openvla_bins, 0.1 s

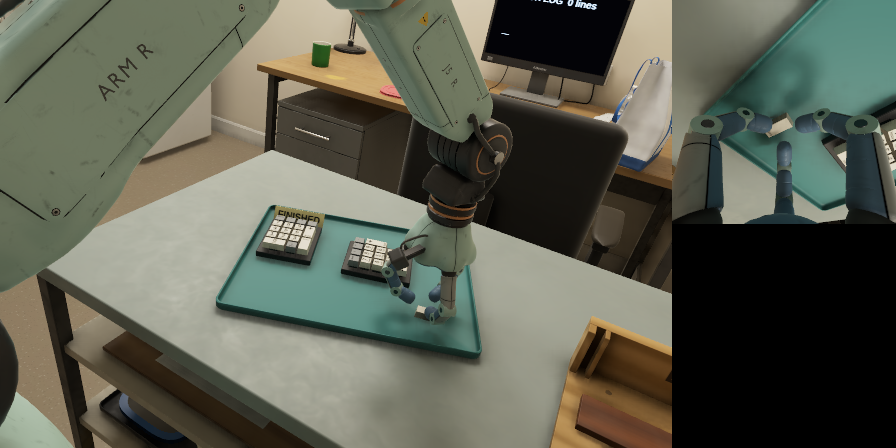R 127 118 720, -13 86 50, -20 -52 83, 29, tips 0 -23 133, 19 11 133, -20 12 133. Base. Camera 468, 12 -86 -50

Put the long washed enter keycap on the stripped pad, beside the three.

128 128 128 128 128 128 54 128 128 128 128 128 128 128 128 128 128 128 128
